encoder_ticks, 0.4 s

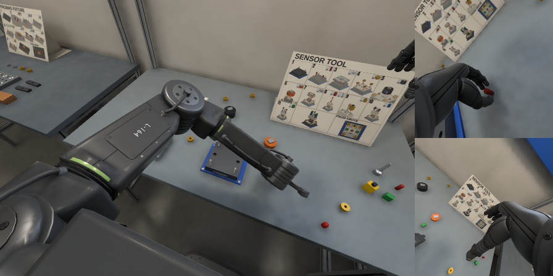R joints 126 51 -99 104 -93 81 -126, 531 -204 414, 0 0 -100, 100 0 0, 81, tips 13 -10 103, 18 89 104, 3 89 105, -11 90 102, -24 88 86. L joints 83 2 -117 93 40 -65 102, 481 -93 26, 0 0 -100, -98 19 0, 22, tips 13 -22 104, 20 -56 105, 5 -56 105, -8 -34 55, -18 -33 50. Torso joints 748. Base. Head 22 50. Camera 125 27 593, 59 24 -77, 37 -93 0
3485,2624,925,3230,993,2971,610,81,13,-10,103,18,89,104,3,89,105,-11,90,102,-24,88,86,2997,2076,715,3102,2501,1310,3207,22,13,-22,104,20,-56,105,5,-56,105,-8,-34,55,-18,-33,50,748,0,0,2048,2295,2621

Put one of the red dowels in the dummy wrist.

3484,2625,925,3231,993,2970,610,81,13,-10,103,18,89,104,3,89,105,-11,90,102,-24,88,86,2984,2080,730,3101,2495,1297,3199,12,13,-26,104,20,-50,105,5,-50,105,-9,-34,55,-18,-33,50,748,0,0,2048,2295,2621
